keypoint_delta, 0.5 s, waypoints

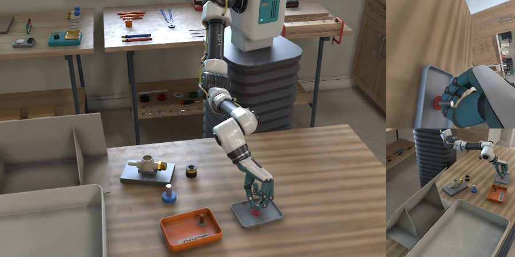R 181 911 1013, -11 87 -49, 98 0 -22, 4, tips 15 37 124, 24 55 125, 6 56 125, -10 40 63, -21 39 57. Base. Camera 945, 0 54 84, 100 0 0

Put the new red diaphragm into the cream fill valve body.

R495435503504501499495501501t502510497i499493498m500495498r500500495l500501496 B500500500
